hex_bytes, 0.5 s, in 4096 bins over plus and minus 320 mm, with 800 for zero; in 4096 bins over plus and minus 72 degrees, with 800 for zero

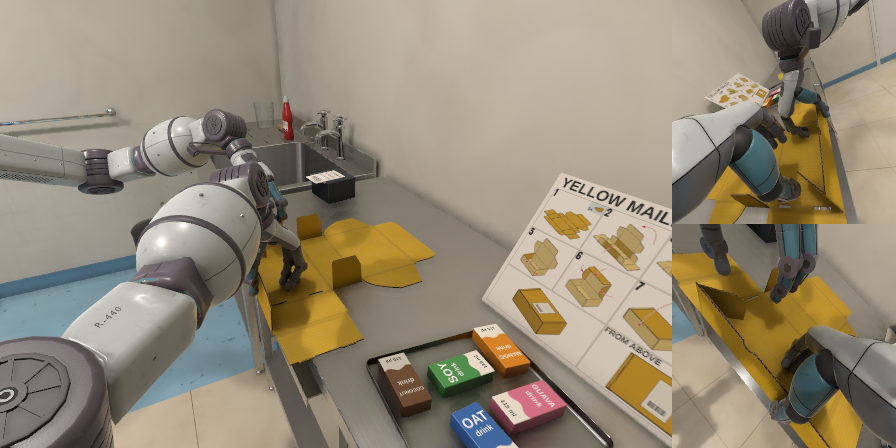R -151 489 664, -20 96 -19, 69 27 67, 62, tips 22 18 153, 30 101 154, 6 98 154. L -187 409 822, 13 98 -16, -70 21 68, 70, tips 23 -12 153, 30 -103 154, 5 -102 155. Base. Camera 523, -1 46 89, 100 2 0

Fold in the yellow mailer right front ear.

8008008008008008007B17FF7E88018018097FF80080680089884B7A46358134C95FB7FD7FA800800800800800800800800800800
